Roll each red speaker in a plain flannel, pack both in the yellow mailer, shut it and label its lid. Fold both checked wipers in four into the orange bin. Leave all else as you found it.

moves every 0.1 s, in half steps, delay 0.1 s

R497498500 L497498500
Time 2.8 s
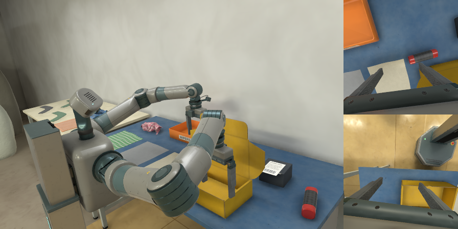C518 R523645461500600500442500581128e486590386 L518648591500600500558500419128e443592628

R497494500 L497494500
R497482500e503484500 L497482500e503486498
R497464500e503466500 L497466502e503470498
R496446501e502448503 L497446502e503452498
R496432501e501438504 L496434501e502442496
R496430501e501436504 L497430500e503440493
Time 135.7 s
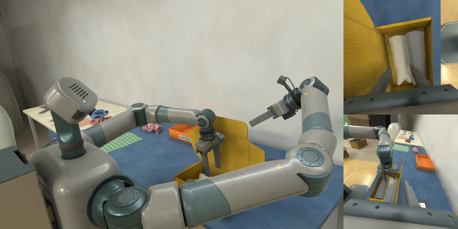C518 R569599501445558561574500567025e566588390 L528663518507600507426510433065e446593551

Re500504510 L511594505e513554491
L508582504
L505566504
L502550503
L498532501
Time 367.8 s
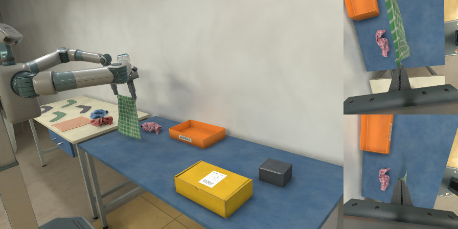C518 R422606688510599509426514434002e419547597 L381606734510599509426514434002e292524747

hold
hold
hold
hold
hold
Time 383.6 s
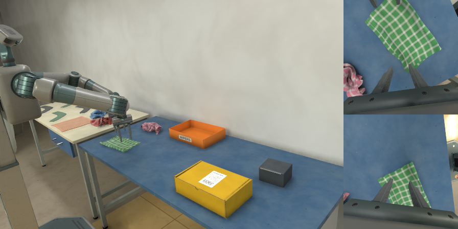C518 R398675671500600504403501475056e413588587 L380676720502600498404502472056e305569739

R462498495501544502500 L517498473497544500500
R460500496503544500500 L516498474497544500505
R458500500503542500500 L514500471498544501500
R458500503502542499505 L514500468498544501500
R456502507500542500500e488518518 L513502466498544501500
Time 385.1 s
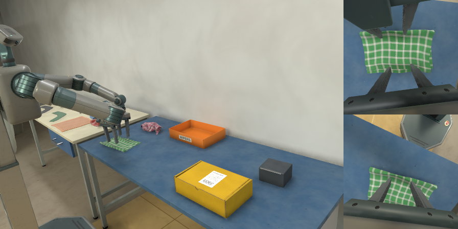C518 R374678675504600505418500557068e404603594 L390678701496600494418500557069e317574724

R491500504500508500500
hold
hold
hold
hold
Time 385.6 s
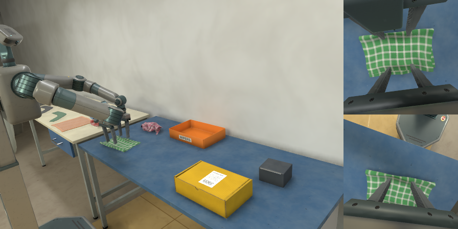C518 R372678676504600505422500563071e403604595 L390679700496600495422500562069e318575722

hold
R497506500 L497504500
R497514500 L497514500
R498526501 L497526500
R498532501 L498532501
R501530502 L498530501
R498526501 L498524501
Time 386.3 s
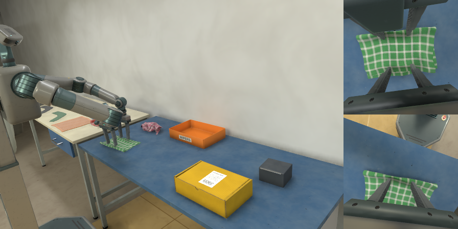C518 R372682676504600505422500563071e402606595 L390683700495600494422500562069e318577721

R497522500 L498520501
R497520500500500500497 L497518500
R497514500500500500496 L497514500
L497508500
R499504498500500500503
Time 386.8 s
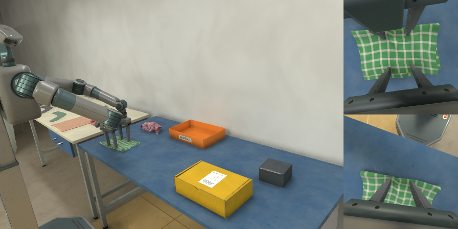C518 R372687677504600505422500562067e400608595 L390687700496600495422500562069e319581719

hold
R500502500500500500490 L497502500500500500491
R500502500500500500490
hold
hold
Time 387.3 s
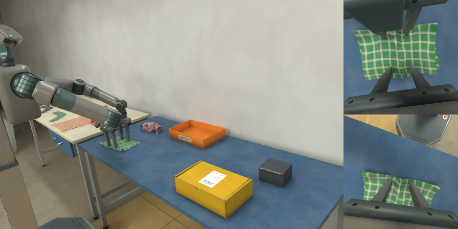C518 R372687677504600505422500562060e400608595 L391687700496600495422500562060e319581719

R499502498502500499491 L497504500500500500490
L497504500500500500490
R499502498500500500491 L497502500500500500492
hold
hold
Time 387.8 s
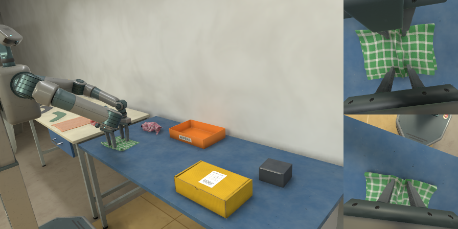C518 R372687676505600505422500562042e400608595 L391687700496600495422500562043e319581719

hold
R497502500500500500490 L497502500500500500490
R497502500500500500490 L497504500500500500490
R497502500502500499492 L497504500500500500492
hold
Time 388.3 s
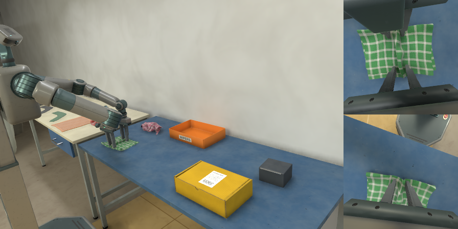C518 R372687676504600505422500562025e400608595 L391687700496600495422500562026e319581719

R497502500500500500490 L497502500498500501490
R498502501500500500490 L497502500498500501490
hold
hold
hold
R499502498500500500492 L496504498500500500492
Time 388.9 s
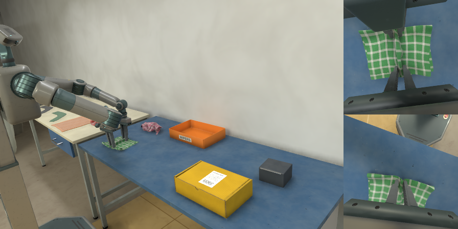C518 R372687677505600505422500562017e400608595 L391687700495600494422500562017e319581718

Re503494500
hold
R499502498
hold
L496504501500500500496
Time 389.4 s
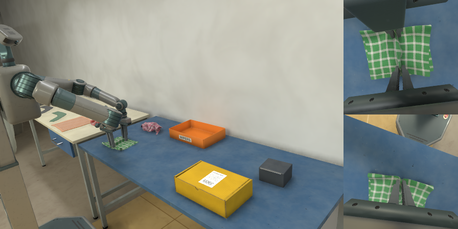C518 R372687677505600505422500562009e401607595 L391687700495600495422500562010e319581718

L496504501500500500495
hold
hold
hold
L497504500500500500490
hold
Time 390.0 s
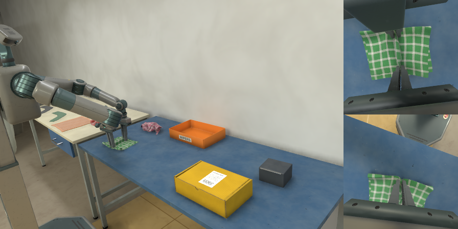C518 R372687677505600505422500562009e401607595 L391687700495600495422500562004e319581718

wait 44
L497502500
R499500498 L497500500
R499498498
R499496498 L497498500
hold
R499496498500500500495
hold
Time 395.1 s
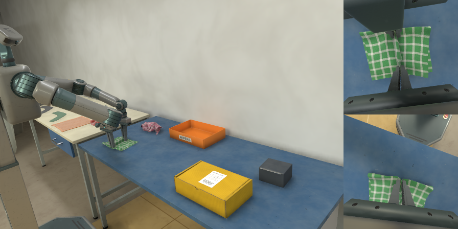C518 R372686677505600505422500562008e401607595 L390687700495600495422500562004e319581719

R497498500
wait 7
R497500500
hold
hold
R497488500 L497488500e503490500
R497476500 L497474500e502482506
R498458501 L498456501e499470513
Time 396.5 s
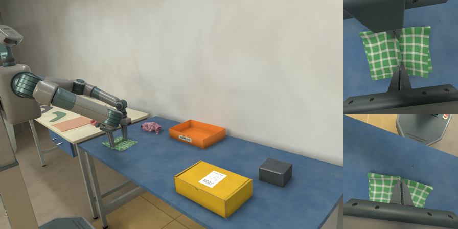C518 R372686677505600505422500562004e401607595 L390686700495600495422500562004e319581719

R498446501 L498444504500498500500e497466517
R500438503500498500500 L499438506e500462517
R501436504500496500500 L499436508500496500500
R503436505 L499436508500496500500
R503438505498494501500 L499438508499494498500
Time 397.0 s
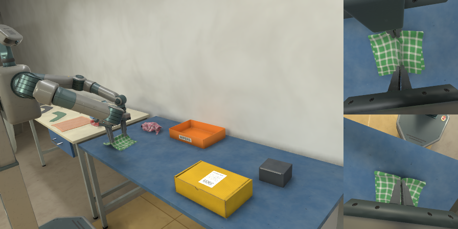C518 R372676677505600506421500562004e403603596 L391677701496600495421500562004e318573723

R506438505497490500500 L499438513499492498500
R507440507496486498500 L499440516498488497500
R511438509497482495500 L499438520497482495500
R515440511495480493500 L497440524495478493500e483464532
R519440513495476493500 L495440528495474493500
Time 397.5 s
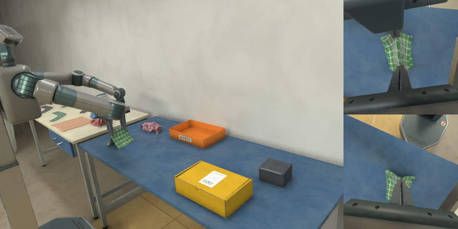C518 R374664679505600505417501556004e406596599 L391664703498600494417502556004e316566728

R520442515494472492500 L496440530494472492500
R522446514494470492500 L495446528494472492500
R522452514496472491500 L496452525496472491500
R518462512497476492500 L495462521497476492500
R516470508498482494500e508468511 L496470518498480494500
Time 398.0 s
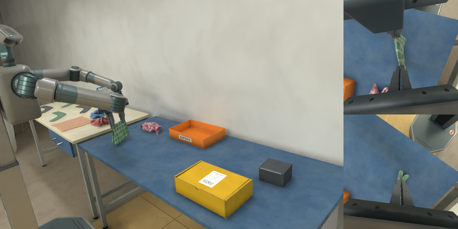C518 R379653682510600503408508540004e409588603 L391654708505599490409508540004e309558736

R508482504 L495480511
R504488502499494498500
hold
hold
hold
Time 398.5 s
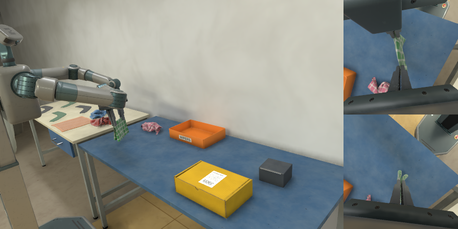C518 R381650683512599503406510532004e410584605 L390650711508599490406511532004e306556739

hold
hold
hold
hold
hold
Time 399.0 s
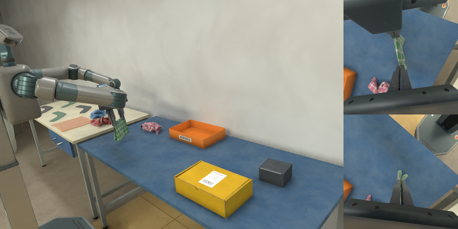C518 R381650683512599503406510532004e410584605 L390650711508599490406511532004e306556739

hold
hold
hold
hold
hold
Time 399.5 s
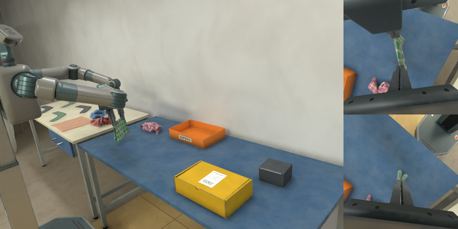C518 R381650683512599503406510532004e410584605 L390650711508599490406511532004e306556739

hold
hold
hold
hold
hold
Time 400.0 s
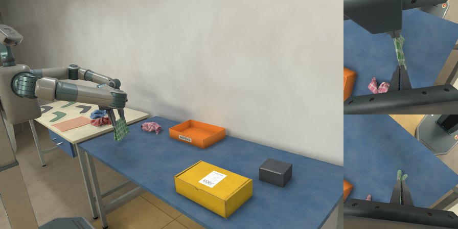C518 R381650683512599503406510532004e410584605 L390650711508599490406511532004e306556739

hold
hold
hold
hold
hold
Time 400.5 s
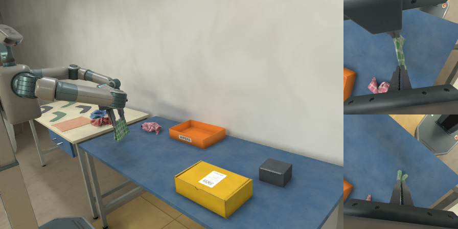C518 R381650683512599503406510532004e410584605 L390650711508599490406511532004e306556739

hold
hold
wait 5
R504496502500494497500 L499494506499494498500
R512492506500486497500 L500490510499486498500
R521486512499478496500 L498486518499478496500
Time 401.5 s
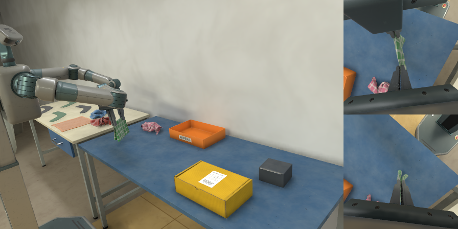C518 R381649683512599503405511530004e410584605 L390650711508599490405511530004e306556739

R528482515498472494500 L499482523498470494500
R531480520498468494500 L498480528500468493500
R532478521500466493500 L498478528500466493500e484488516
R533478523500464493500 L500478527500466493500e482484516
R535478522500464493500 L499478526500464493500e483482514
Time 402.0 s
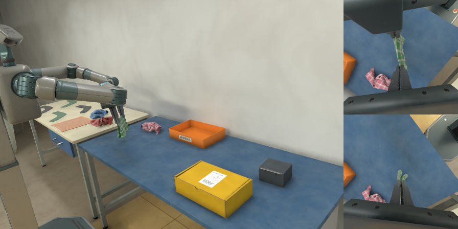C518 R387646687515599505402514511004e411580606 L390646716514599492402515511004e303554743

R536478523500464493500 L497478524500464493500
R536480523500466493500 L497480524500464493500
R536478526501466492500 L497480524500466493500
R536478526501466492500 L499480523500466493500
R534478527501464492500 L499478523501466494500
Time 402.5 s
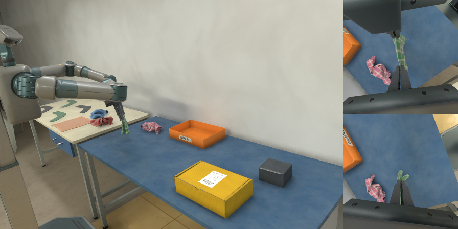C518 R394642692518598509403519487004e412574606 L390643721521598496403520487004e298550746

R534478527501464492500 L499478520503464493500
R534480527503464493500 L499478520503464493500
R532480528503466493500 L500478517503464493500e498482501
R534480530503466493500 L500478517503464493500e502480499
R532478531504466492500 L500480517503466493500
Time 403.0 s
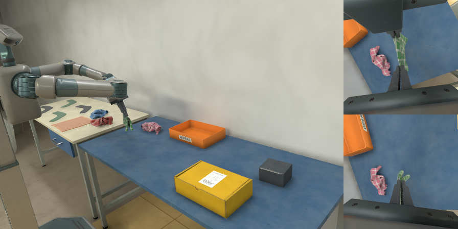C518 R401639698520597515410524464004e413570607 L391639726525597502410524464004e296547748

R533480533504464492500 L499480516504466495500
R532478531505464494500 L502480516504466495500
R529480531504468495500 L500480514504468495500
R527480527504472495500 L501482512504470495500
R521484522504476495500 L500484507504476495500
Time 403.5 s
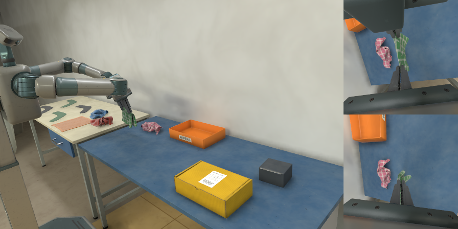C518 R408635705519596522422529444004e414567607 L391635729527596511422529444004e296543748

R514488517502482496500 L499488506502482496500
R508492511 L500492503502488499500
R503496505502494499500
hold
R499498498
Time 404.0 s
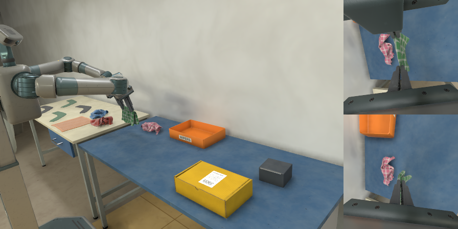C518 R411633708518595525429531437004e414566607 L391634730527595515429531437004e297542747

hold
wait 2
L497498500
B501498500
B502492500
B505483500
